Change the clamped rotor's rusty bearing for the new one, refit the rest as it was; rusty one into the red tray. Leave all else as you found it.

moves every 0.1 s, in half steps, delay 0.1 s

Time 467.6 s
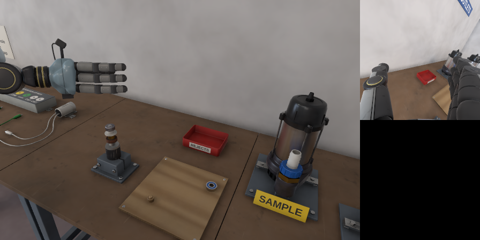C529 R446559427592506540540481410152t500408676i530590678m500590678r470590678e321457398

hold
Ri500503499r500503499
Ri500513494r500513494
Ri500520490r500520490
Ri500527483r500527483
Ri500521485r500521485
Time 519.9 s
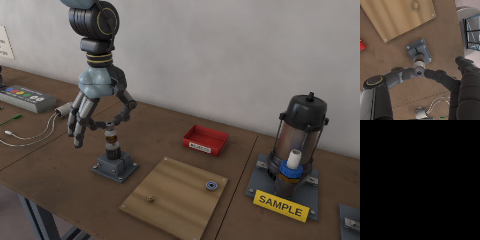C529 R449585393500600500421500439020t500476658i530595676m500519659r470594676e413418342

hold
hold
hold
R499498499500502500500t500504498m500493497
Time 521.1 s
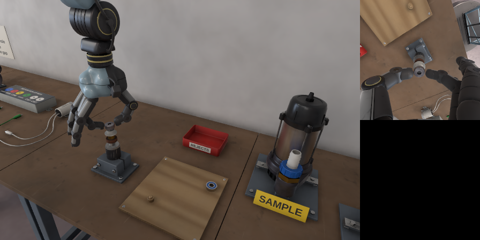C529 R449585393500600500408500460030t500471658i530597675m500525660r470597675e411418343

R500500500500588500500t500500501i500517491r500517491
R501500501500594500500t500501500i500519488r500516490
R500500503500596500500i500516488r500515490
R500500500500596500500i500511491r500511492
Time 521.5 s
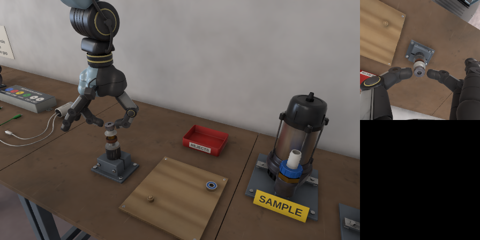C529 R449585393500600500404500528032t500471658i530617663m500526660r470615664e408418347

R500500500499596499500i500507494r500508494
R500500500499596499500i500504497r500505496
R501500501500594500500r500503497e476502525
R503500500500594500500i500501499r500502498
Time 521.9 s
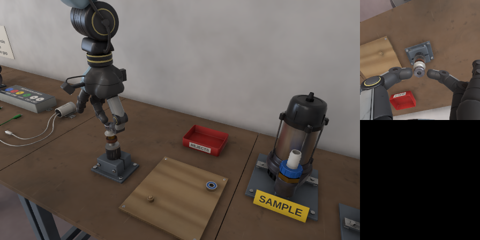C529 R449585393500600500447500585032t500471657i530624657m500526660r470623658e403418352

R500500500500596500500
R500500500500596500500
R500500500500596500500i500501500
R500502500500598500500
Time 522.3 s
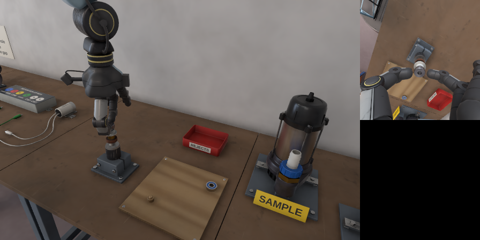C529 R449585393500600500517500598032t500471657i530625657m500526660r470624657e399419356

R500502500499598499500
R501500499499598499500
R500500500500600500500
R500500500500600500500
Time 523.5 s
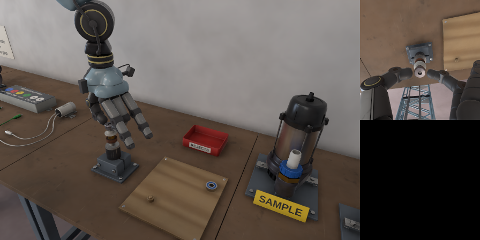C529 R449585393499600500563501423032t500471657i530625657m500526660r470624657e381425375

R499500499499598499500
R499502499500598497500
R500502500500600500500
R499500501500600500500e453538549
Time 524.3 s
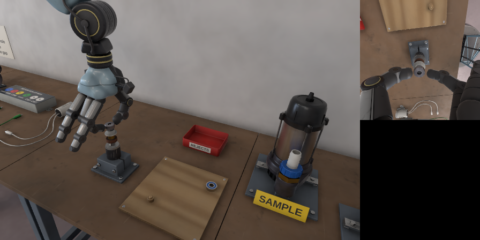C529 R449585393500600500428500430032t500471657i530625657m500526660r470624657e362440395

R500500500500568500500
R500500500500546500500
R500500500500524500500
R500500500500510500500
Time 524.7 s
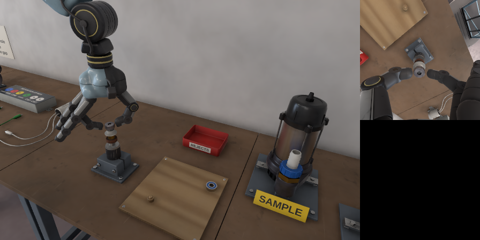C529 R449586393500600500408500462032t500471657i530625657m500526660r470624657e358445400

hold
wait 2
Rt500504500m500497500
Rt500505500m500495500
hold
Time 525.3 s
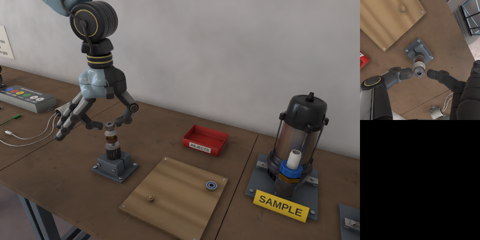C529 R449585393500600500407500463029t500473657i530625657m500525660r470624657e358445400

Rt500499500m500496500
Rm500500501
Rt500502499i500498501m500495498r500498502
Rt500507497i500495505m500489495r500493506
Rt500510496i500493506m500486493
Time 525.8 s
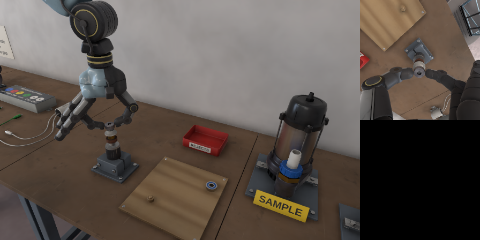C529 R449585393500600500407500463024t500474658i530623658m500520660r470623658e358445400

R500500500500482500500i500492506r500492506
R500500500500456500500t500510496i500492506m500486494r500492506e512482484
R501500499500434500500i500492506r500492506
R501500499500418500500i500492505r500492505
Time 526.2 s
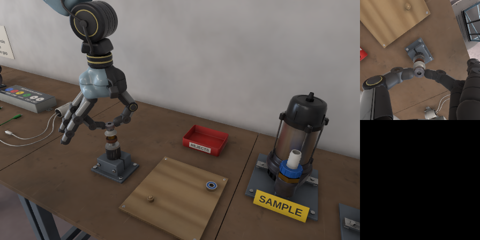C529 R449586393500600500418500443021t500475657i530614666m500519659r470613666e361441397

R500500500500410500500i500492505m500486493r500492505
R500500497500406500500i500492505r500492505
R500500500499404501500i500492505r500492505
R500500500500402503500i500493504r500492504e542468460
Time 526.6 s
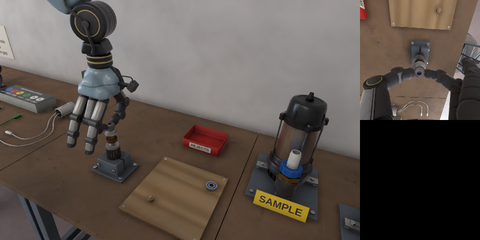C529 R449586393500600500472500404021t500476657i530604672m500519659r470604672e370432386

R500500500501400501500
R501500499500400500500
R501500499500400500500i500498501r500497501
R501500501500400500500
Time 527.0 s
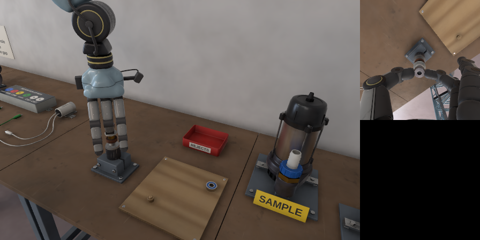C529 R449586393500600500546500411021t500476657i530599675m500519659r470597675e379426377

R501500501501400501500
R501500501500400503500
R500500500499400501500e529488473
R499500501500400500500
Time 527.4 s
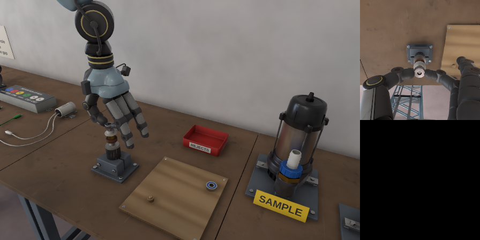C529 R449586393500600500595500468020t500476657i530598675m500519659r470595676e387422369

R499500501500400500500
R499500501501400501500
R499500501501400501500
R499500501500398500500
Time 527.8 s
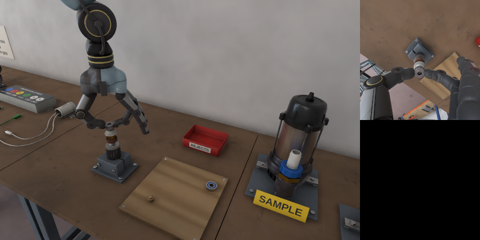C529 R449586393500600500591500542020t500476657i530598675m500520659r470595676e393420362

R499500501500398500500e519496480
R497500500500400500500
R497500500500402500500
R499500499500402500500
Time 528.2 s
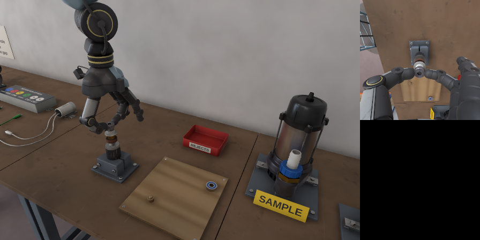C529 R449585393500600500536500593020t500476657i530598676m500520659r470595676e398419358

R497500500499404501500
R497500500499404501500
R499502499501404501500
R499500499501404501500
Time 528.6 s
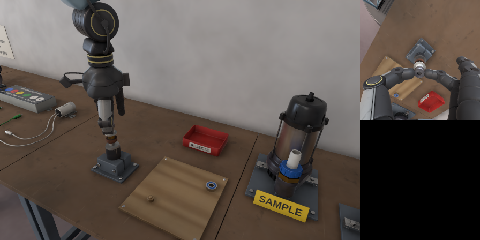C529 R449585393500600500464501593020t500476657i530598676m500520659r470595676e403419353

R499500499500404500500
R499502499500404500500e517500486
R499500499500406500500
R499500499500404500500
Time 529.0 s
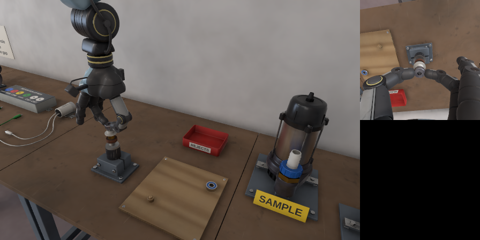C529 R449586393500600500411500545020t500476657i530598676m500520659r470595676e407418349

R499500499501404501500
R499498499501406501500
R499498499500412500500
R499498499500420500500
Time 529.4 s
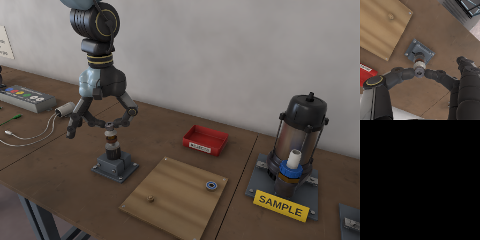C529 R449585393500600500403500475020t500476657i530598676m500519659r470595676e412418344

R499498499500440500500
R500496497500462500500
R500498500500482500500
hold
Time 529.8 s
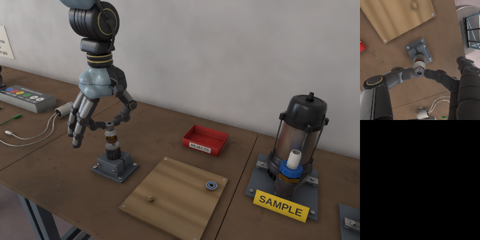C529 R449585393500600500420500439020t500476657i530598676m500519659r470595676e414419342

hold
hold
hold
R500496500t500507497i500499500m500488494
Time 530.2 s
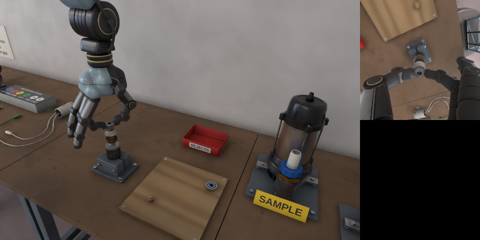C529 R449585393500600500421500439020t500476657i530598676m500520659r470595676e414419342

R499490499t500506498m500490495
R500484500t500505498i500499500m500491496
R501476499500502500500t500504498i500498501m500492497
R506462497500510500500m500493497
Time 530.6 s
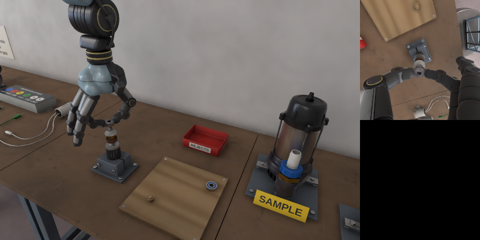C529 R449582393500600500420500440021t500475658i530596676m500520660r470595676e411417340

R514448491500520500500
R536440479500536500500t500504498m500494497
R559442468500552503500
R571464457500562503500
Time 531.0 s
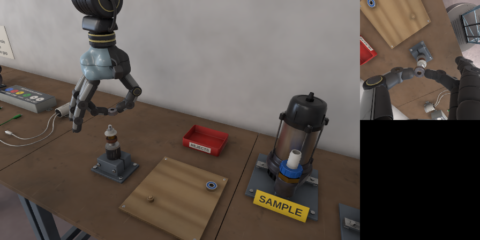C529 R456570388500600500407500462021t500475658i530595677m500520660r470595676e404414333

R577488455499566501500
R573508459499566501500
R567522462499566501500e539514518
R563534463499566501500m500494498e543518522
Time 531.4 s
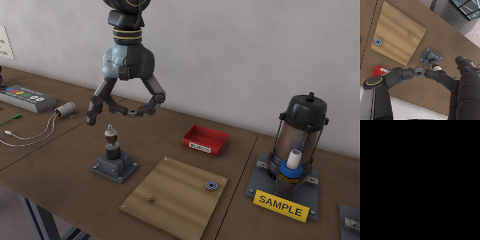C529 R472570379498600500401498512021t500475658i530595677m500520660r470595676e410416333

R556542468500564500500
R552550469501564499500
R548558474501566499500
R541568478501566499500
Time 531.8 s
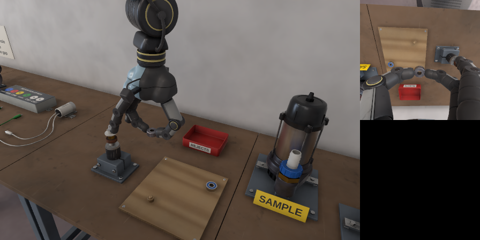C529 R483581372498600502419497558022t500475658i530595677m500520660r470595676e422421338

R535576478501564499500
R529586481500564500500
R524592487500560500500
R515584493500546500500
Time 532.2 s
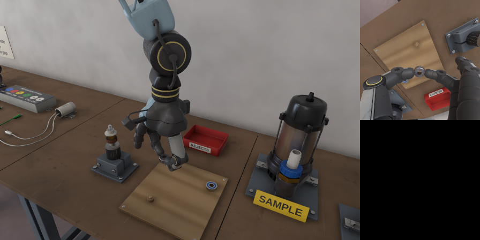C529 R490599369498600504455496589022t500475658i530595677m500520660r470595676e436431346

R506566494500530500500
R500546497500518500500
R500530500501508499500
R500518500501502499500
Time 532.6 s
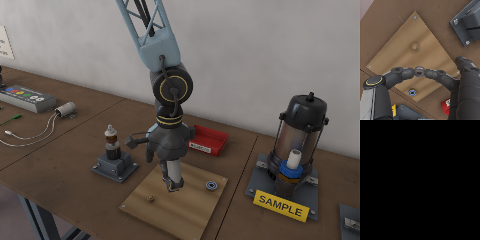C529 R492611368499600504470496595022t500475658i530595677m500520660r470595676e444438350

R499510499
R499504501
hold
hold
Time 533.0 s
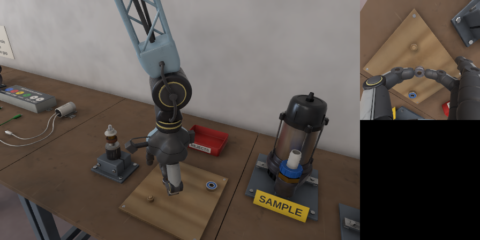C529 R491612368499600504470496595022t500475658i530595677m500520660r470595676e445439350

hold
R500500500
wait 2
R500510500
R499520501
R499530501e519520512
R500532500e521522512
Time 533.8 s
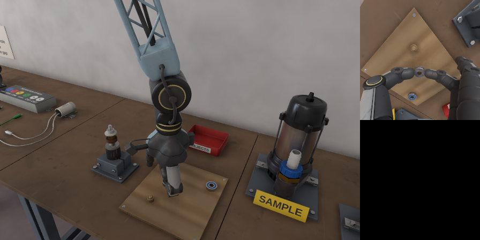C529 R491615368499600504470496595022t500475658i530595677m500520660r470595676e448441351

R500526500
R500518500
R500512500
R500512500
